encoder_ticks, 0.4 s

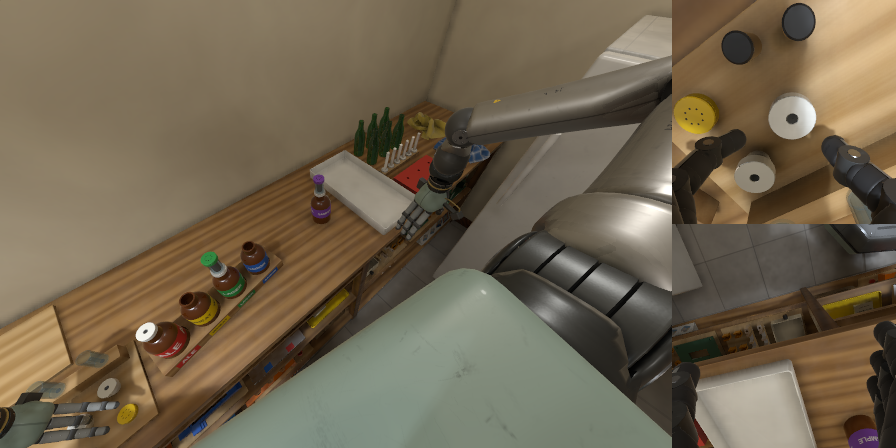R joints -14 110 -14 117 -57 5 29, 360 -502 1097, 0 -1 -100, 0 100 -1, 126, tips 0 -75 145, 23 74 147, 0 74 147, -23 74 147. L joints 81 73 -118 89 -53 -2 -10, 417 519 940, 0 0 -100, 44 90 0, 57, tips 0 38 145, 23 -100 131, 0 -37 147, -23 -101 131. Torso joints 941. Base. Camera 118 -39 1660, 52 -32 -79, -52 -85 0
1893,3303,1893,3378,1401,2107,2374,126,0,-75,145,23,74,147,0,74,147,-23,74,147,2970,2882,704,3066,1442,2022,1933,57,0,38,145,23,-100,131,0,-37,147,-23,-101,131,941,0,0,2048

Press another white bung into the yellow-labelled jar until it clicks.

1893,3303,1894,3378,1400,2107,2374,126,0,-75,145,23,74,147,0,74,147,-23,74,147,2955,2883,705,3046,1456,2031,1938,58,0,39,144,23,-103,129,0,-37,147,-23,-103,129,941,0,0,2048
